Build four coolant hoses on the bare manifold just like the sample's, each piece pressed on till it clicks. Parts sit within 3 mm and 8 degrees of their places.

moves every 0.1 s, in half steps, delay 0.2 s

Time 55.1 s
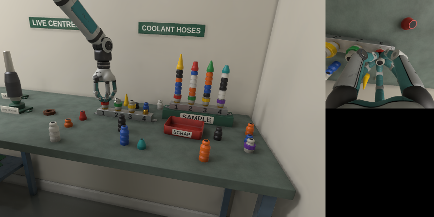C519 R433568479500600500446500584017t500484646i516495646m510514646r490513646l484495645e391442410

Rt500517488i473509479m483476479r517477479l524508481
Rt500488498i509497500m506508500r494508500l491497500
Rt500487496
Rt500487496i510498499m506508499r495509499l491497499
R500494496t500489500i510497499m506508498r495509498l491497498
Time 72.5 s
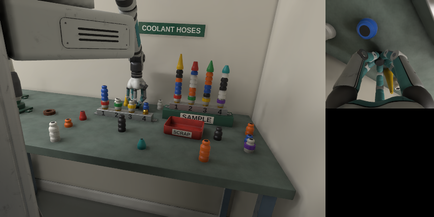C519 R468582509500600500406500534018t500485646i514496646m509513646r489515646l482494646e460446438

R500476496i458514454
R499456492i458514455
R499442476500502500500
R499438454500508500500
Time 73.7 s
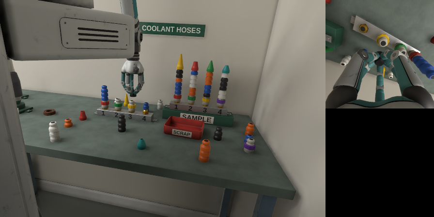C519 R467556477500600501424500565018t500485646i514496646m510513646r490515646l483495646e460407422

R500512480500502500500i458513456m472462452r527460452
hold
hold
hold
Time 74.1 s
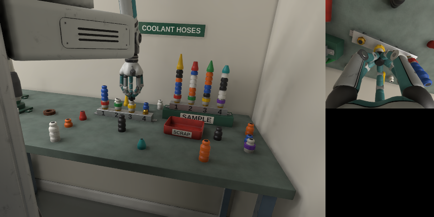C519 R467558472500600500426500568018t500485646i514496646m509513646r490515646l483494646e460406421

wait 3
R502500498
Ri459514457r527460451l545515454
R500498498
hold
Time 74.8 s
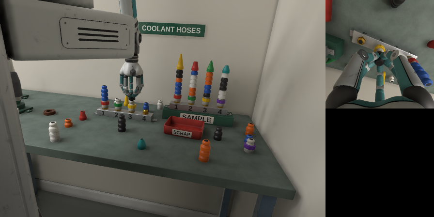C519 R467558472500600500426500568018t500485646i514496646m509513646r489515646l483494646e460407422

R500502498
R500514496
R498520496
R498518496
R500514496
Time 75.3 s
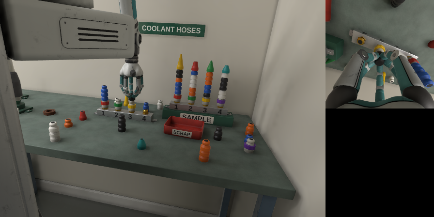C519 R467560472500600500426500568018t500485646i514496646m509513646r489515646l483494646e460409423

R500514496
R500518496t500536469i459513458m472462452
R500528496
R500532496t500536470i458513454m473462453r528461453
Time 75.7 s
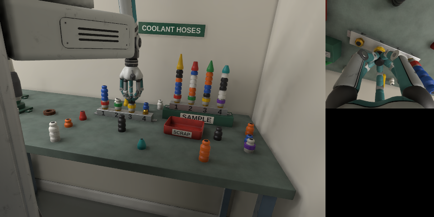C519 R467563472500600500426500568018t500485646i514496645m509513646r489515646l482494646e460410424

hold
hold
R500514496
R500498496
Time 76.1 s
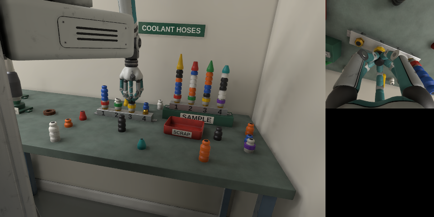C519 R467563472500600501426499568017t500485646i514496645m509513646r489515646l482494646e460411424

R500494496
hold
hold
Rt500508492i486504488m489485487r511485487l517506487
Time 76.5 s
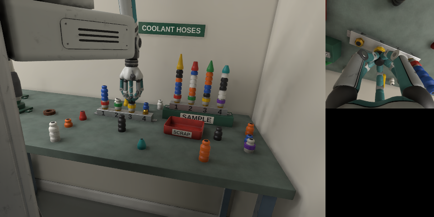C519 R467563472500600500426500568017t500485646i514496645m509513646r490515646l483494646e460410424

Rt500487496i509497499m506508499r494508499l491497499
Rt500487496
Rt500487495i510498499m505508499r494508499l490498499
Rt500489502i511497500m507510501r493511501l488497501
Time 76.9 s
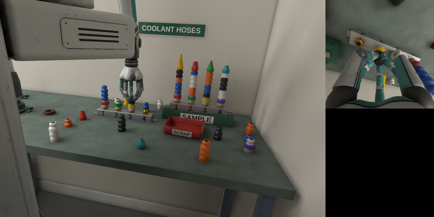C519 R467563472500600500426500568024t500479643i517494644m511515644r488517645l480493645e460410424

R500498496t500496505i509497502m505507502r496505502l494498502
Rt500500505i505498503m503504502r499502502l498499502
hold
Rt500502501
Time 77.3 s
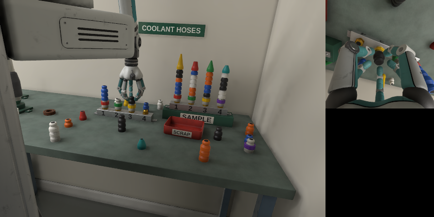C519 R467562472500600500426500568049t500467645i529491644m518525645r481527646l469490646e460409424

hold
Rr500499500
hold
R502496498t500501500i499500500r501499500l501501500
R502476496t500502499i497501499m499498499r502498499l503501499
R507458493t500508497i490503496m494491496r506491496l510504496
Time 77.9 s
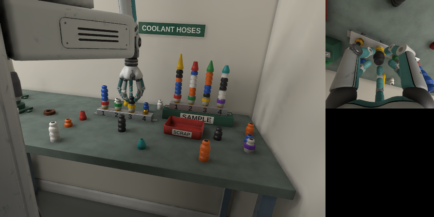C519 R467562472500600500426500568046t500470647i529491646m518525646r482525646l470490646e460409424

R526456483t500501500i499500500m499499500r500499500l501500500
R551466470500502502500t500504499i495501498m497496499r503495498l505502498
R574486457500504502500t500496501i504499502m502503502r497504502l496498502
R587502452500504500500t500497501
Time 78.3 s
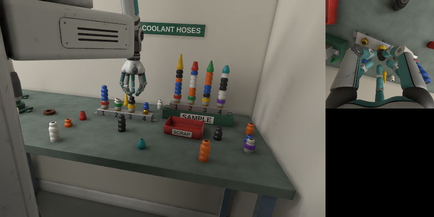C519 R473554468500600500427500568037t500474645i525492645m515521645r485521645l475492645e463403418

R591510447500504498500i504499502m502503502
R593510447500504498500
R593512447500504500500
R591512447500506500500
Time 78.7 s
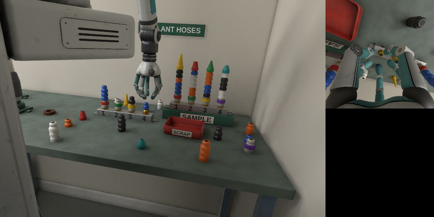C519 R492555458500600500429500570042t500471646i527491646m517523647r483523646l473491646e475402414

R591512447
R591510447500504498500
R593510449500506498500
R593510449500506498500
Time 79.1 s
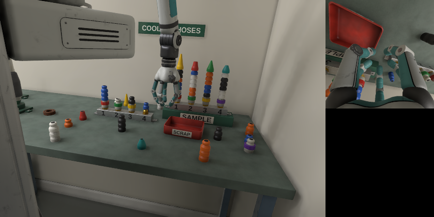C519 R512558447499600500431499573043t500471646i528491646m517524647r483523646l472491646e488404409

R591512447
R591512447500504500500
R593510447500506500500
R593510447500506498500
